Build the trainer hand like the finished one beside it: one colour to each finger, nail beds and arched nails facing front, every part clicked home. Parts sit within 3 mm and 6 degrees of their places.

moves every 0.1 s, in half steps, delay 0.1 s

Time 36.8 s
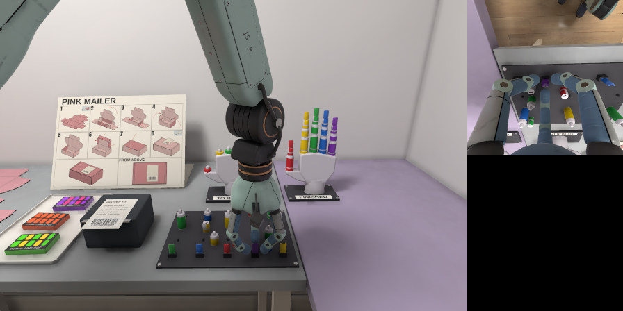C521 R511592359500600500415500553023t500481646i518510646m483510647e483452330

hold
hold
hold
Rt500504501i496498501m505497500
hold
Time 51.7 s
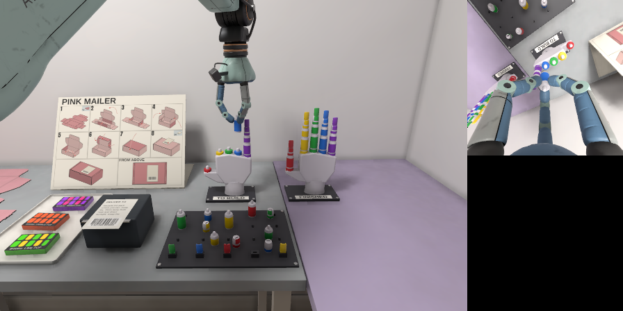C521 R504547425500600500452500588014t500485646i512507646m485508646e472463347

R500526500
hold
hold
R500500500
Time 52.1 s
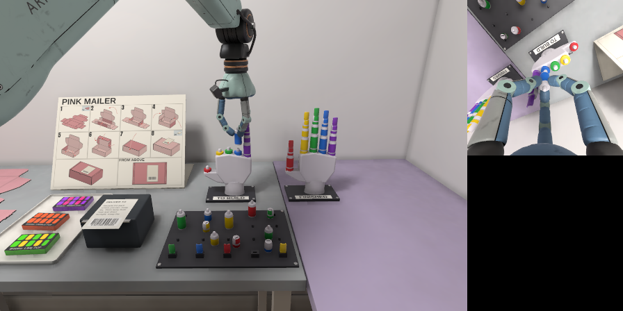C521 R504552425500600500452500588014t500485646i512507646m485508646e473464348

hold
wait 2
R500508500t500513493i483490489m518491489
R499516502t500520489i474485481m527486482
R499518502t500521488i473484479m528485480
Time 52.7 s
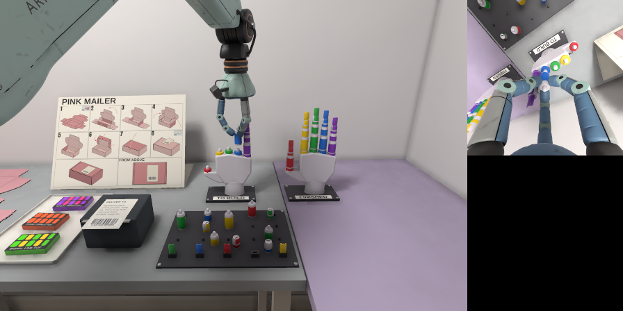C521 R504553425500600500452500588013t500486645i512507646m486508646e473464348

R499514502i473485480
R500512500
R500514500
R500520500
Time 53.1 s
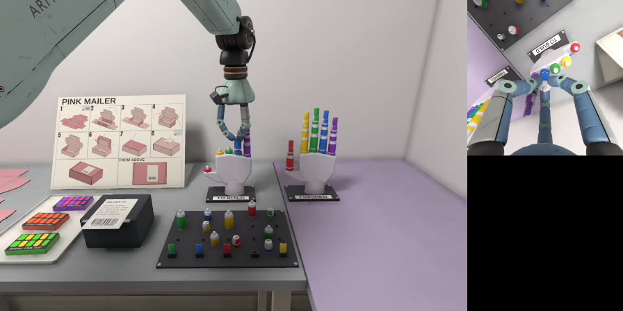C521 R503556425500600500452500588012t500486645i512506646m486508646e473465349

R500526500
R500528500
R500528500
R500530500
